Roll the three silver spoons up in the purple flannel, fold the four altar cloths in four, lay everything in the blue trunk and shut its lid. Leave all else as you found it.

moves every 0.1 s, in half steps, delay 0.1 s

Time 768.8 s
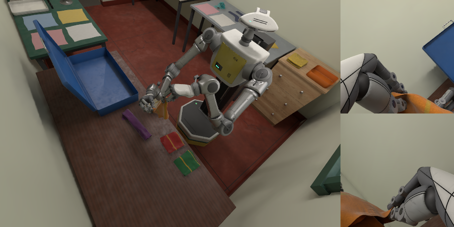C557 R497683368546485412414467461000t517543636i526555636m507553636r489545562e534722497 L512653366443581486578559520000t516463635i527447635m507446636r489455563e609698361

R497492508502502507500t502517494r500501498
R490482520508502516500t502517494r500501499 L504500501
R485474526511502521500t502518494r500501499 L504502501
R483472528513502523500t502518494 L504502501
R486472524511502524500t502517494 L503504500
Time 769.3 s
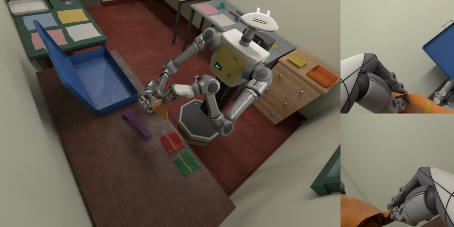C557 R494679373546497411418459460000t517543636i526555636m507553636r489546560e526716503 L512654366443581486578559520000t516463635i527447635m507446636r489455563e609699361

R487470523511502524500t502517494 L504504498
R490470520513502526500t502517494 L504504498
R491472518514502524500t502517494 L506504499
R492470517513502526500t502517494 L506504499
R493470515511502524500t502517494 L506504499
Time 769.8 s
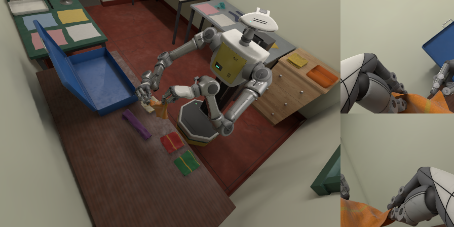C557 R491673377542517411428447456000t517543635i526555636m507553636r489546560e514704512 L513655365443581486578559520000t516463635i527447635m507446636r489455563e610700361

R497470513511502524500t502517494 L504504498
R499470512513502526500t502517494 L504506498
R498470509513502526500t502517494 L504506498
R501470506513502526500t502517494 L504506501
R505470504514502524500t502517494 L504506501
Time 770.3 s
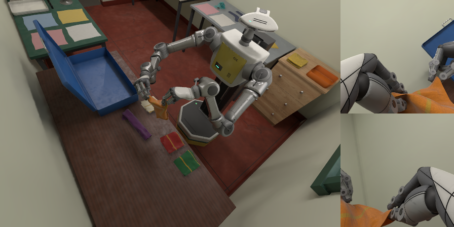C557 R489667380534535413440437451000t517543635i526555636m507553636r489546560e506688518 L513657365443581486578559520000t516463635i527447635m507446636r489455563e612702361

R506468502516502525500t502517494 L506506499
R506468502515502527500t502517494 L506506499
R509468502515502527500t502517494 L506506499
R511468499513502526500t502517494 L506508499
R513468500515502527500t502517494 L507508501
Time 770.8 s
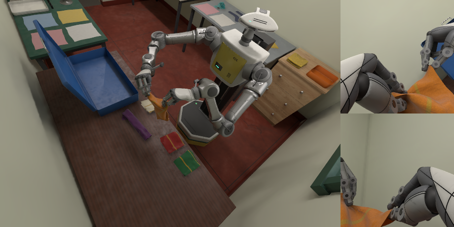C557 R490660380522553418454431444000t517543635i526555636m507553636r489546560e499668521 L514659365443581486578559520000t516463635i527447635m507446636r489455563e613703361

R514468498515502527500t502517494 L507508501
R516466500515502527500t502517494 L506508502
R518468496515502527500t502517494 L506510502
R518468496515502527500t502517494e500400487 L509510502
R522468495516502528500t502517494e504398488 L509510502
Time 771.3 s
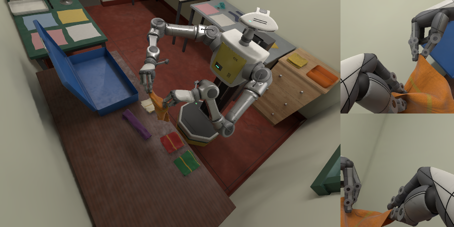C557 R493653380506566425470430436000t517543635i526555636m507553636r489546560e497644521 L515662365442581486578559520000t516463635i527447635m507446636r489455563e615706362

R522466495515504530500t502517494e510398485 L509510502
R526468493515502530500t502517494 L508510503
R525468491516502528500t502517494 L506510502
R519474492512502520500t502517494 L504508501
Rt502517494
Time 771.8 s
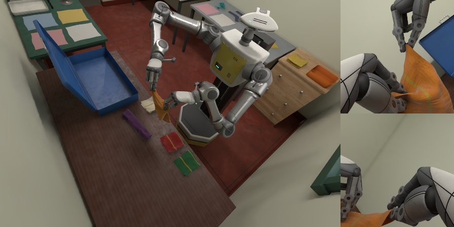C557 R497646378487574434485433428000t517543635i526555636m507553635r489546560e501620517 L516665365442581486578559520000t516463635i527447635m507446636r489455563e617708363

R504496501t502517494
R500498503502500501500t502517494 Lt501491498
Rt502517494 Lt501491498
Rt502517494 L504498501t501491498
Rt502517494
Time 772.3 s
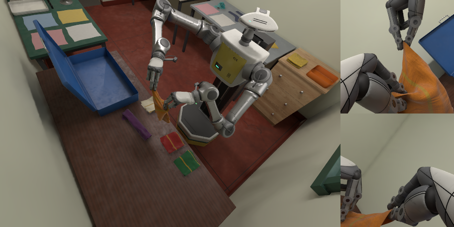C557 R497646378486575435485433427000t517543635i526555636m507553635r489546560e502618517 L516665365442581486578559520000t516463635i527447635m507445636r489455563e617708363

Rt502517494
Rt502517494
Rt502517494
Rt502517494
Rt502517494
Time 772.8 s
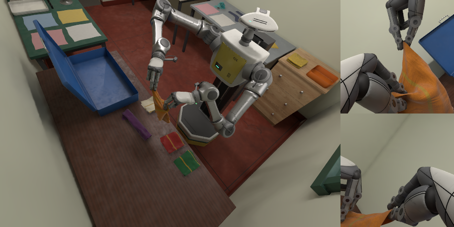C557 R497646378486575435485433427000t517543635i526555636m507553635r489546560e502618517 L516665365443581486578559520000t516463635i527447635m507445636r489455563e617708363

Rt502517494 Lt501492498i498503499m499502499r500500501
Rt502517494 Lt501493499i499499500m499500499r500501504
Rt502517494 Lt501497499i500493500m500495499r500502507
Rt502517494 Lt500500499i500487501m500492499r500501506
Rt502517494 L503498500i499491499m500493499r500500504
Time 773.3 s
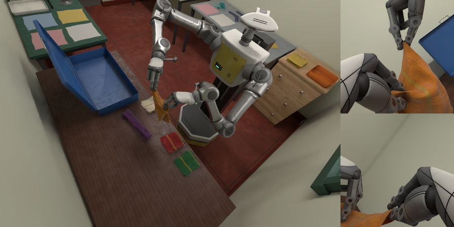C557 R497645378486575435485433427000t517543635i526555636m507553635r489546560e502618517 L516665365443581486578559520004t517460634i526440636m507440635r489457570e617708363

Rt502517494 Li499496499m500496500
Rt502517494 Li500501499
Rt502517494 Lt500502500i500499500m500499500
Rt502517494
Rt502517494 Lm500498500
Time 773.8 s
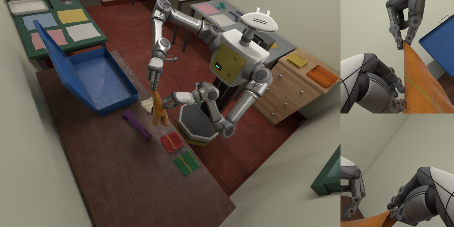C557 R497645378486575435485433427000t517543635i526555636m507553635r489546560e502618517 L516665365443581486578559520011t516463634i525435635m507436635r489456571e617708363

Rt502517494 L503500500t500503500i500498500m500497500
Rt502517494 Lt500502500
Rt502517494 L504498498t499504500i500496500m500496500
Rt502517494 Lt500501500i500498500m500499500
Rt502517494 L508498499t499504500i500496500m500496500
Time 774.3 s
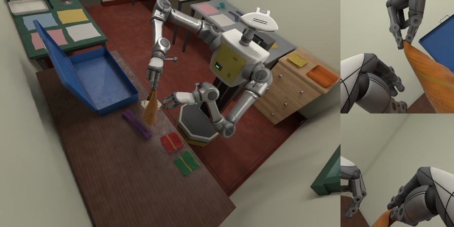C557 R497645378486575435485433427000t517543635i526555636m507553635r489546560e502618517 L516665365443581486578559520019t516467634i525432635m507431635r489456571e617708362

Rt502517494 L513498500t500501500i500499500m500499500
Rt502517494 L521498499498504503500t499505500i500496500m500495500
Rt502517494 L531498499498506506500t500501500i500499500m500499500
Rt502517494 L542500498498508509500t499504500i500496500m500496500
Rt502517494 L547500499498510509500t500501500i500499500m500499500
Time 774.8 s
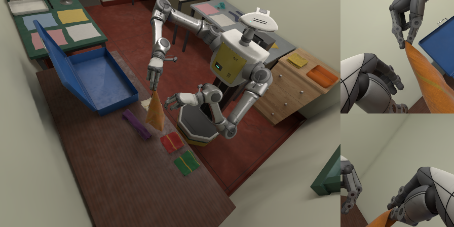C557 R497645378486575435485433427000t517543635i526555636m507553635r489546560e502618517 L522665364439578487576562517027t515471634i525428635m507428635r489456571e623711361

Rt502517494 L545498497498510509500t499504500i500496501m500496501
Rt502517494 L541498497498512509500t500501500i500499500m500499500
Rt502517494 L537506496498512509500t499504500i500496500m500496500
Rt502517494 L532516498499514507500t500501500i500499500m500499500
Rt502517494 L530528498501516508500t499504500i500496500m500497500
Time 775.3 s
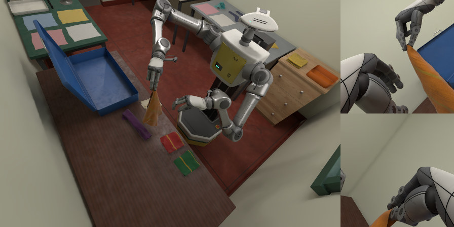C557 R497645378486575435485433427000t517543635i526555636m507553635r489546560e502618517 L532667364432573492573568507035t514475634i525424635m507423635r489456571e637717359

Rt502517494 L529540495501518508500t500501500i500499500m500499500
Rt502517494 L528552494500518510500t499504500i500496500m500496500
Rt502517494 L526560493500520510500t500501500i500499500m500499500
Rt502517494 L525568494500524510500t499504500i500497500m500497500
Rt502517494 L522574495501524508500t499504500i500496500m500496500
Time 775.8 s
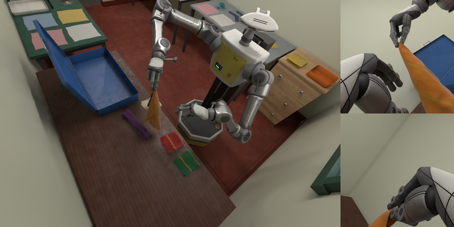C557 R497645378486575435485433427000t517543635i526555636m507553635r489546560e502618517 L538681362426567505567574495041t514478634i525420635m507420635r489456571e658723360

Rt502517494 L517556495502518507500
Rt502517494
Rt502517494 Lt500501500
Rt502517494 L500498503
Rt502517494
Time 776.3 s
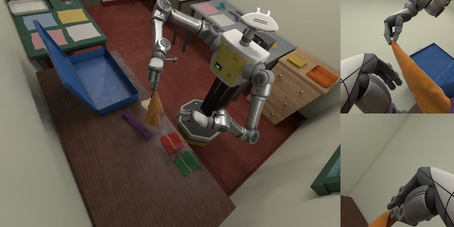C557 R497646378486575435485433427000t517543635i526555636m507553635r489546560e502618517 L540688362425565512564576490049t513482634i525417635m507416635r489456571e667723359

R503498502t502517494
Rt502517494
Rt502517494
Rt502517494
Rt502517494
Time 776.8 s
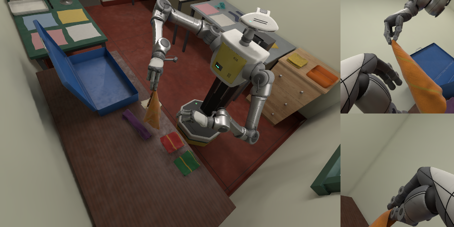C557 R497646378486575435485433427000t517543635i526555636m507553635r489546560e502618517 L540688362425565512564576490049t513482634i525417635m507416635r489456571e667723359

Rt502517494
Rt502517494
Rt502517494
Rt502517494
Rt502517494
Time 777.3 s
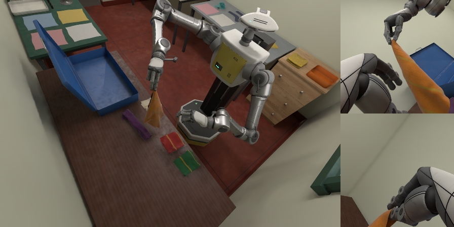C557 R497646378486575435485433427000t517543635i526555636m507553635r489546560e502618517 L540688362425565512564576490049t513482634i525417635m507416635r489456571e667723359

Rt502517494
Rt502517494
Rt502517494
Rt502517494
Rt502517494
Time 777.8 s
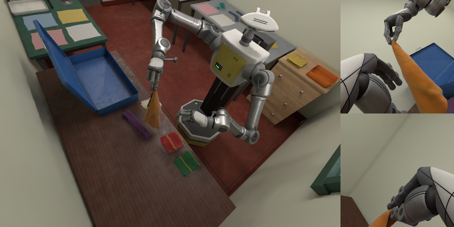C557 R497646378486575435485433427000t517543635i526555636m507553635r489546560e502618517 L540688362425565512564576490049t513482634i525417635m507416635r489456571e667723359

Rt502517494
Rt502517494
Rt502517494
Rt502517494
Rt502517494
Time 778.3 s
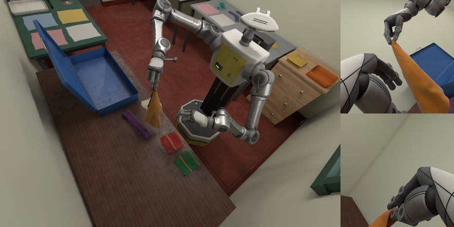C557 R497646378486575435485433427000t517543635i526555636m507553635r489546560e502618517 L540688362425565512564576490049t513482634i525417635m507416635r489456571e667723359

Rt502517494
Rt502517494
Rt502517494
Rt502517494
Rt502517494
Rt502517494
Rt502517494
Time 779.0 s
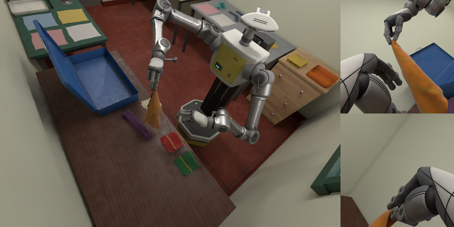C557 R497646378486575435485433427000t517543635i526555636m507553635r489546560e502618517 L540688362425565512564576490049t513482634i525417635m507416635r489456571e667723359

Rt502517494
Rt502517494
Rt502517494
Rt502517494
Rt502517494
R504498501501494498500t502517494 L505498494506500499500
